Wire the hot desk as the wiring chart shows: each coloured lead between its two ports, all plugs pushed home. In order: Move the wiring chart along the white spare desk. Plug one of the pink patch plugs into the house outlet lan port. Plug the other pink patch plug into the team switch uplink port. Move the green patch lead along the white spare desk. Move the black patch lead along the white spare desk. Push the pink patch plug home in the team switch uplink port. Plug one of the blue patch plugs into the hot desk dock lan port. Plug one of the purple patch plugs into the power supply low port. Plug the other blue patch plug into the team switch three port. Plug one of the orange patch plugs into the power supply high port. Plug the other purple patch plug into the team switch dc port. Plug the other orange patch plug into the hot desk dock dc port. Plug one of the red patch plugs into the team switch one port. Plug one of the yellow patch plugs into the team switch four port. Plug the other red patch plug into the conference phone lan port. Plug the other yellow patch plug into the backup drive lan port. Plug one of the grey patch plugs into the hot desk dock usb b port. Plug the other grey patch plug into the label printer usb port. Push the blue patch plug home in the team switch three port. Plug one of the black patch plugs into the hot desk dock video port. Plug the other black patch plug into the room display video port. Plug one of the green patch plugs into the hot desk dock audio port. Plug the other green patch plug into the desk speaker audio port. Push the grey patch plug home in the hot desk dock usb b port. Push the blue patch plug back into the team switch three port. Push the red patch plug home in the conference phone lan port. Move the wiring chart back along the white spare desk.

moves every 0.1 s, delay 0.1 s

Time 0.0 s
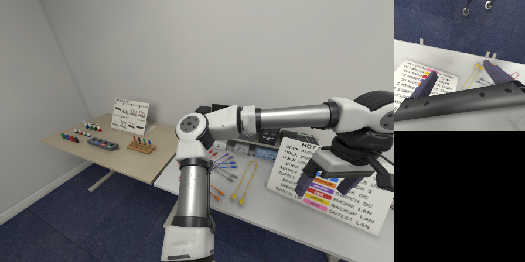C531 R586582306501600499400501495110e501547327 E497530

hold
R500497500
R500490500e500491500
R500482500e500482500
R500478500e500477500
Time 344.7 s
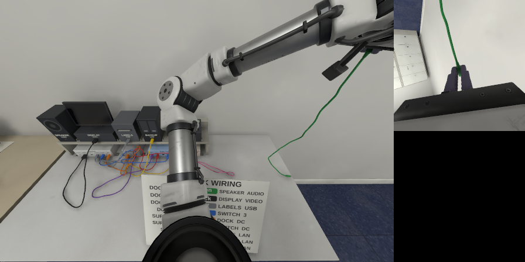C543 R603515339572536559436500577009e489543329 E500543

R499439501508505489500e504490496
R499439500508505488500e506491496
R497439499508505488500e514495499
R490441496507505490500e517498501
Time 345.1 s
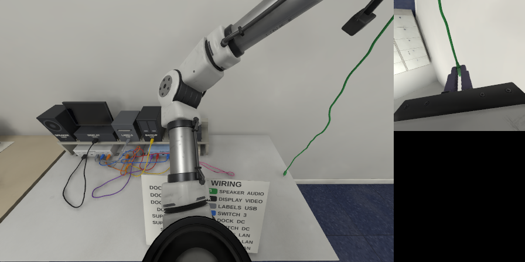C543 R603489340580517557442500582009e491539327 E500543

R483444494506504491500
R478451492504503493500
R477460490503502495500
R481471492502501496500
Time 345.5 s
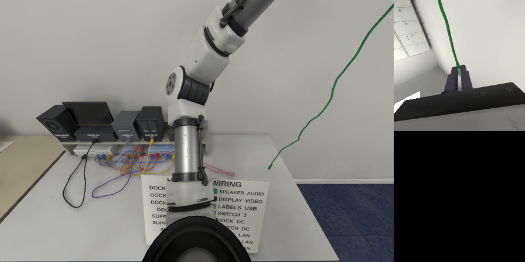C543 R595463337585501552448500585009e495535325 E500543

R487481495501501497500
R493491498
hold
hold
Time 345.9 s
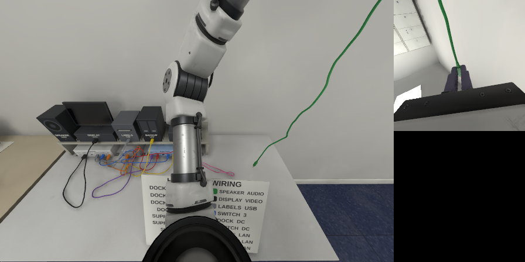C543 R590456335586498551449500586009e494533324 E500543

hold
hold
hold
hold
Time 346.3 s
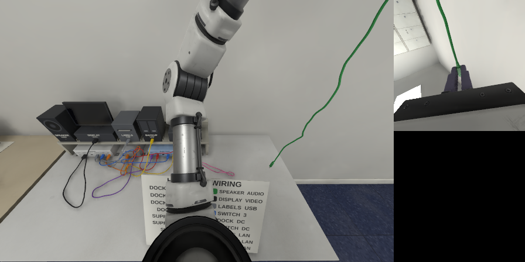C543 R590456335586498551449500586009e494533324 E500543

hold
hold
hold
hold
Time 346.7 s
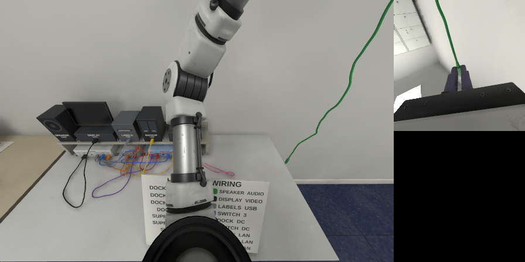C543 R591456335586498551449500586009e494533324 E500543

hold
hold
hold
hold
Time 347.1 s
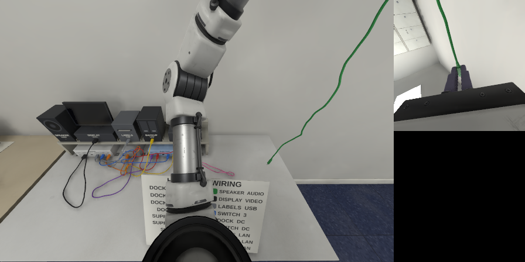C543 R590456335586498551449500586009e494533324 E500543

hold
hold
hold
hold
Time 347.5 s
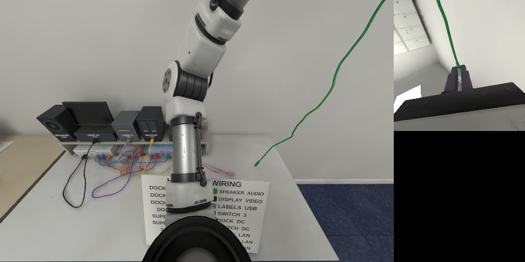C543 R590456335586498551449500586009e494533324 E500543

hold
hold
hold
hold
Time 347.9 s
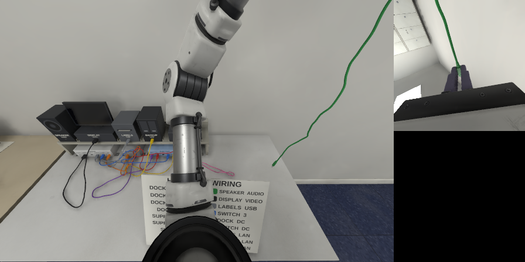C543 R591456335586498551449500586009e494533324 E500543

hold
hold
hold
hold
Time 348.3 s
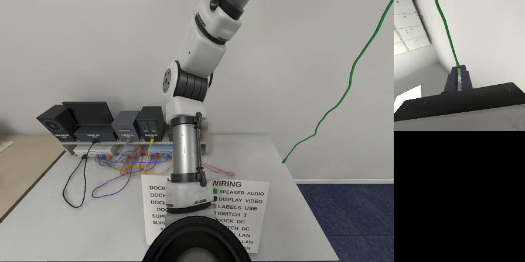C543 R590456335586498551449500586009e494533324 E500543

hold
hold
hold
hold
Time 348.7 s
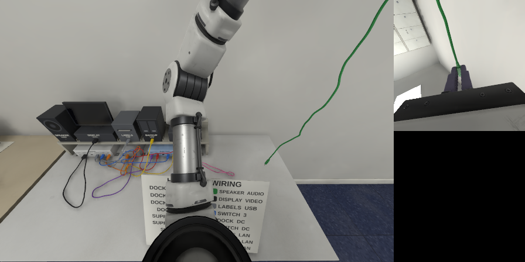C543 R590456335586498551449500586009e494533324 E500543

hold
hold
hold
hold
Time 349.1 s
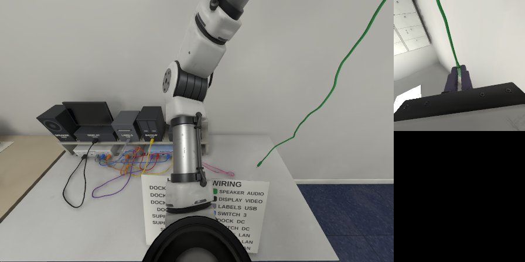C543 R590456335586498551449500586009e494533324 E500543

hold
hold
hold
hold
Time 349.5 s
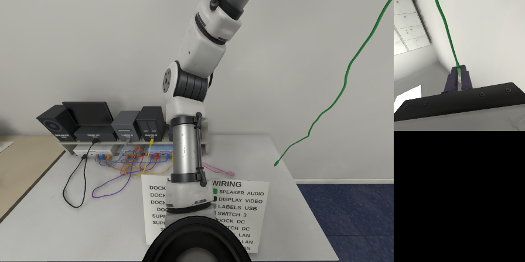C543 R591456335586498551449500586009e494533324 E500543

hold
hold
B500503500
B500508500
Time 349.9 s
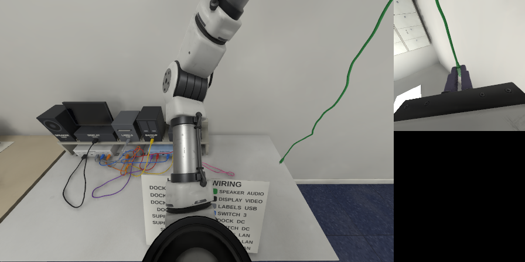C543 R591456335586498551449500586009e494533324 E500543

R499499500 B500515500
B500521500
B500526500
B500531500
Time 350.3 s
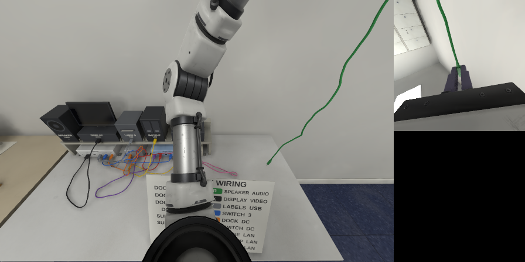C543 R591456335586498551449500586009e494533324 E500543

B500535500
B500538500
B500540500
B500542500
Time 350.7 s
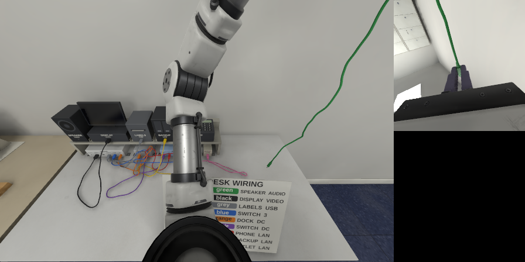C543 R591456335586498551449500586009e492533324 E500543

B500543500
B500542500
B500540500
B500538500
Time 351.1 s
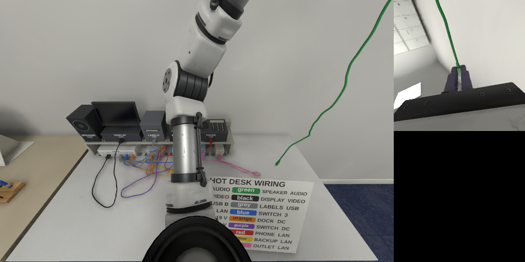C543 R591456335586498551449501586009e494533324 E500543

B500535500
B500531500
B500526500
B500521500
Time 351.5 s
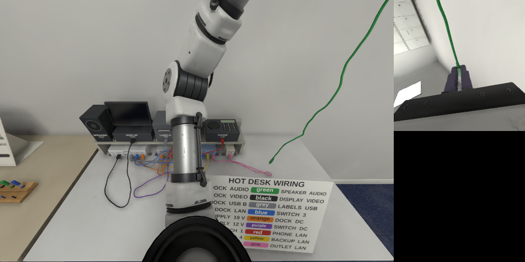C543 R591456335586498551449501586009e495533324 E500543

B500515500
B500508500
hold
hold
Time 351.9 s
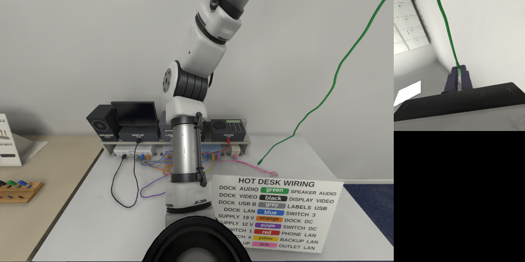C543 R590456335586498551449501586009e495533324 E500543

hold
hold
hold
hold
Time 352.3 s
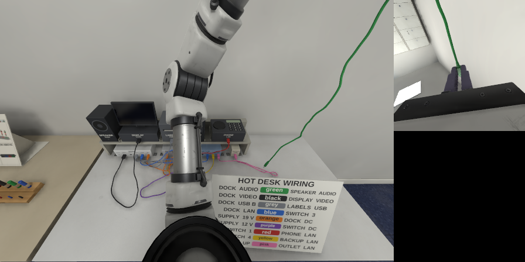C543 R591456335586498551449500586009e494533324 E500543

hold
hold
hold
hold
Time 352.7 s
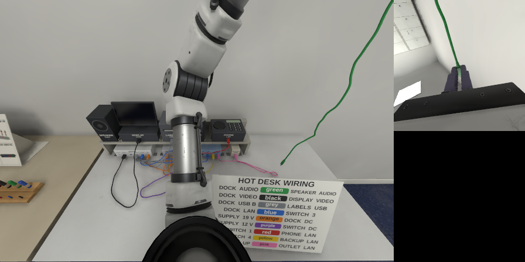C543 R591456335586498551449500586009e494533324 E500543

hold
hold
hold
hold
